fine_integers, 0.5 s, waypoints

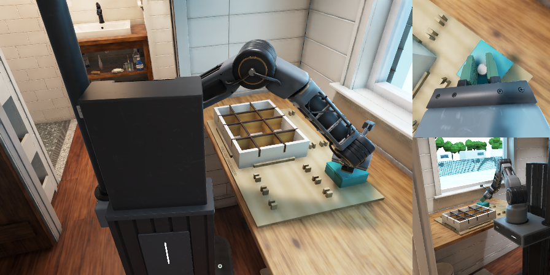R 2 -576 79, 59 -41 -70, -57 -82 0, 21. Base. Camera -661 -101 645, 83 -3 -56, -5 -100 -3
180,-57571,7858,25728,-8047,10861,2070,0,0,0

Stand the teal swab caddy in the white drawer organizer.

698,-57664,13705,25533,-8223,10866,37,4,-1,2
